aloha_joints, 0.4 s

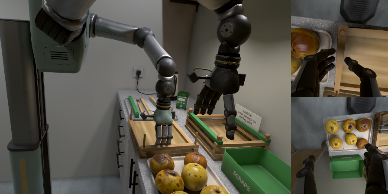R joints -37 126 28 98 -70 25 33, 505 -454 301, 0 0 -100, 0 100 0, 126, tips 0 -75 145, 23 74 147, 0 74 147, -23 74 147. L joints 85 -15 -111 71 -66 1 90, 449 -170 74, 1 -7 -100, -5 100 -7, 24, tips 0 22 145, 23 -19 147, 0 -20 147, -23 -20 147. Torso joints 917. Base. Camera 198 -934 521, 21 93 -31, 98 -19 8
[1.475, -0.263, -1.929, 1.242, -1.153, 0.010, 1.578, 0.19, 0.000, 0.022, 0.145, 0.023, -0.019, 0.147, 0.000, -0.020, 0.147, -0.023, -0.020, 0.147, -0.645, 2.201, 0.480, 1.718, -1.229, 0.445, 0.571, 1.00, 0.000, -0.075, 0.145, 0.023, 0.074, 0.147, 0.000, 0.074, 0.147, -0.023, 0.074, 0.147, 0.917, 0.000, 0.000, 0.000]

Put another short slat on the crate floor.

[1.622, -0.106, -1.841, 1.477, -1.229, 0.053, 1.777, 0.28, 0.000, 0.027, 0.145, 0.023, -0.026, 0.147, 0.000, -0.025, 0.147, -0.023, -0.025, 0.146, -0.645, 2.204, 0.478, 1.719, -1.225, 0.445, 0.575, 1.00, 0.000, -0.075, 0.145, 0.023, 0.074, 0.147, 0.000, 0.074, 0.147, -0.023, 0.074, 0.147, 0.918, 0.000, 0.000, 0.000]
